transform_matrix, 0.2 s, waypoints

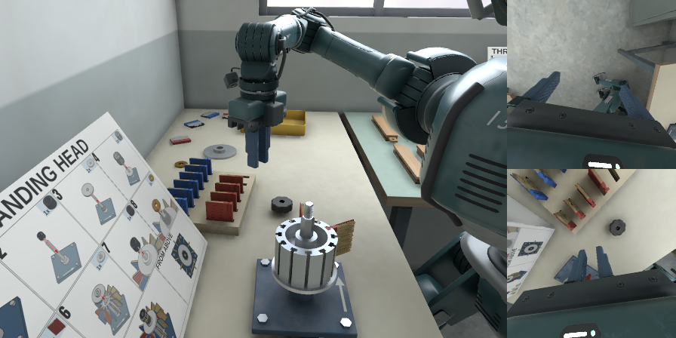R 388 -185 157, 0 0 -100, -73 -68 0, 19. L -4 561 175, -1 0 -100, 84 -54 -1, 110. Base. Camera 472 428 449, -11 -88 -45, -99 12 0
right matrix: 0.682 -0.731 -0.005 0.388 -0.731 -0.682 0.000 -0.185 -0.003 0.004 -1.000 0.157; gripper: 0.019
left matrix: 0.539 0.842 -0.008 -0.004 0.842 -0.539 0.003 0.561 -0.002 -0.009 -1.000 0.175; gripper: 0.110
base: 0.000 0.000 0.000

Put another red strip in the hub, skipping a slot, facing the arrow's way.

right matrix: 0.957 -0.291 -0.005 0.430 -0.291 -0.957 -0.011 -0.290 -0.002 0.012 -1.000 0.096
left matrix: 0.539 0.843 -0.009 -0.003 0.843 -0.539 0.004 0.561 -0.002 -0.010 -1.000 0.175
base: 0.001 0.000 0.001
